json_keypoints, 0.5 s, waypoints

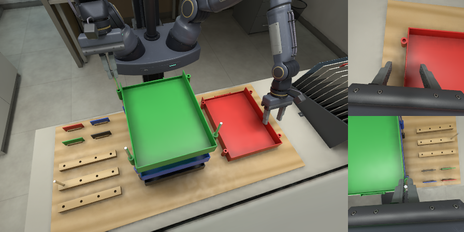R 423 -207 336, 34 0 -94, -1 -100 0, 6. L 600 392 81, 42 0 -91, 0 -100 0, 60. Base. Camera 861 -148 749, -50 17 -85, 28 96 3
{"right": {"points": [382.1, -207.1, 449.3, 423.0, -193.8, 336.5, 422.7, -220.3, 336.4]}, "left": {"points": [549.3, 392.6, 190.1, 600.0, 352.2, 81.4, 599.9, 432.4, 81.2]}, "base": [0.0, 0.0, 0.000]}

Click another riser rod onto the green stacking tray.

{"right": {"points": [381.7, -207.2, 436.7, 422.6, -196.9, 323.8, 422.4, -217.4, 323.8]}, "left": {"points": [549.2, 392.3, 190.2, 600.0, 352.1, 81.5, 599.9, 432.3, 81.3]}, "base": [0.1, 0.1, 0.000]}
